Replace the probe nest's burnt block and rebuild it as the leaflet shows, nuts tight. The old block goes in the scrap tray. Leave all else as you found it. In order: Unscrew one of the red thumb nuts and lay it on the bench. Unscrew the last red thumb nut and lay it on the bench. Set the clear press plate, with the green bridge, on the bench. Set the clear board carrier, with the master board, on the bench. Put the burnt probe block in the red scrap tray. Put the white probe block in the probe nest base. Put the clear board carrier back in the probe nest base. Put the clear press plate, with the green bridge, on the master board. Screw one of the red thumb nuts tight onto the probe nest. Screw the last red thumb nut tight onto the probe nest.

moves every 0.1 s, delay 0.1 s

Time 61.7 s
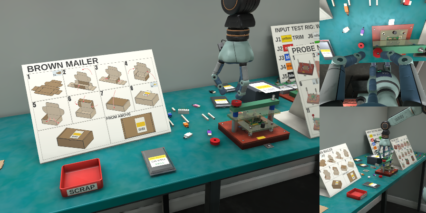C523 R550564426500600500593500463042t500471647i525514646m475514647e589463359

R506508502500530500500
R507514503500511499500
R505518502
R502517501
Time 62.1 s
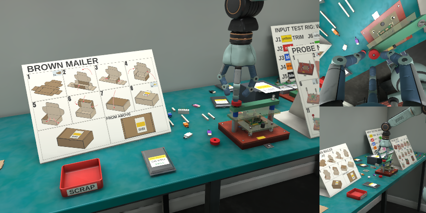C523 R553567427500600500566500425042t500471647i525514646m475514647e589464360

R500512500
R500507500
R500503500
hold
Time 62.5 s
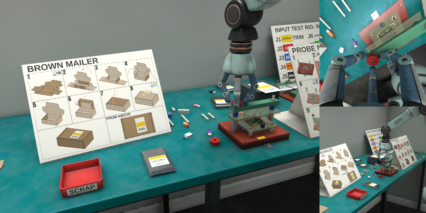C523 R553573427500600500566500425042t500471647i525514646m475514647e588465362

hold
R500500500500499501500t500506500i496498500m505497500
R500500500500498501500
R500500500500498500500t500506499i496498500m505497499
